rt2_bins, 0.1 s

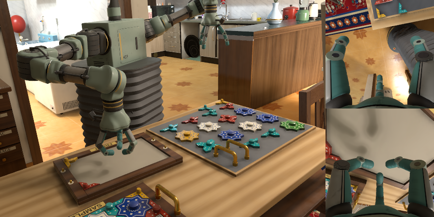R 429 -512 64, 0 0 -100, 44 90 0, 30, tips 0 -23 132, 20 11 133, -20 12 133. L 420 243 299, 0 0 -100, 0 -100 0, 142, tips 0 82 147, 71 -41 147, -71 -41 147. Base. Camera 1006 -1123 507, -51 79 -34, 85 53 -6

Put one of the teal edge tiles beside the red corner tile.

0 128 142 128 128 130 153 201 128 128 128 128 128 128 128 128 128 128 128 128 128 128 128 0 128 128 128 128 128 128 128 128 128 128 128 128
